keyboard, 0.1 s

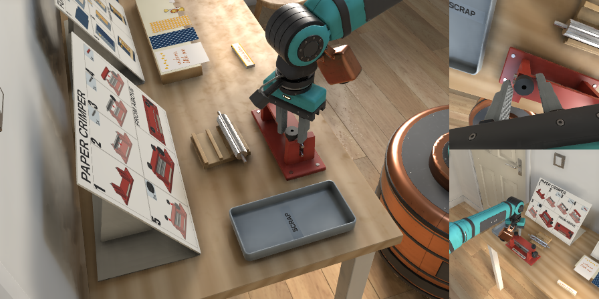R 87 665 680, 0 100 0, -77 0 63, 37. Camera 765, -5 72 69, 100 7 0

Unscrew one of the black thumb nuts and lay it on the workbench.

> a1 r1 x21
